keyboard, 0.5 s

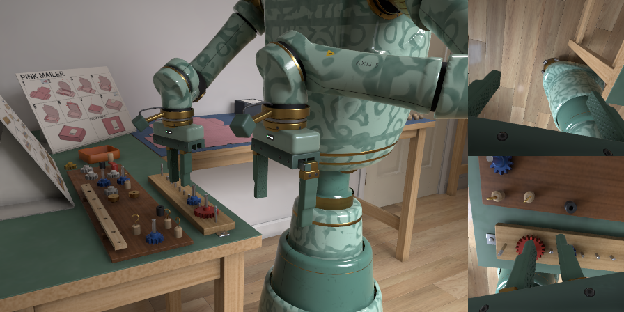R -115 302 872, 1 100 0, -75 0 66, 26. L 74 249 608, 0 100 0, -47 0 88, 110. Base. Camera 403, 0 28 96, 100 -1 0

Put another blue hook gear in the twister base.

R> a32 f15 s94 q1
